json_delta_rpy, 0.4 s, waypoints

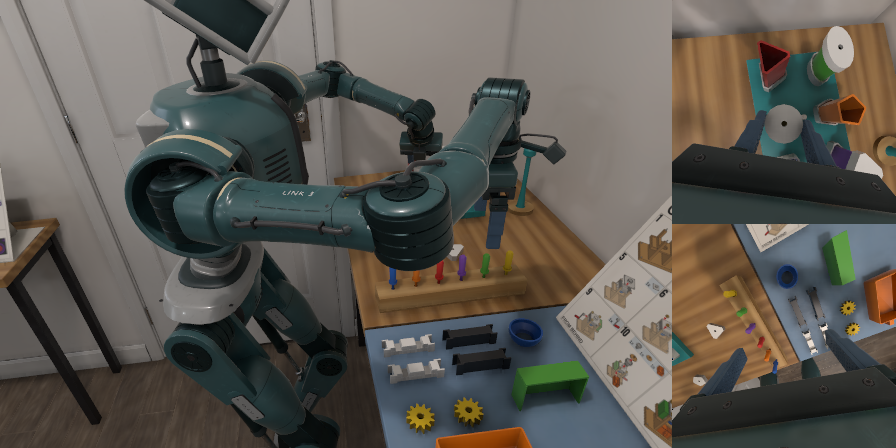R 482 -69 251, 0 0 -100, 0 -100 0, 110. L 408 453 117, 9 47 -88, 98 -17 0, 49. Base. Camera 324 -721 660, -13 84 -53, 99 11 -7

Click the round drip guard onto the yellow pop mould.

{"right": {"position": {"x": 1.5, "y": 1.1, "z": 0.0}, "rotation": {"roll": -0.1, "pitch": 0.1, "yaw": 0.0}}, "left": {"position": {"x": 0.1, "y": 0.8, "z": 20.4}, "rotation": {"roll": -0.9, "pitch": 0.2, "yaw": -0.2}, "grip": 0.36}}
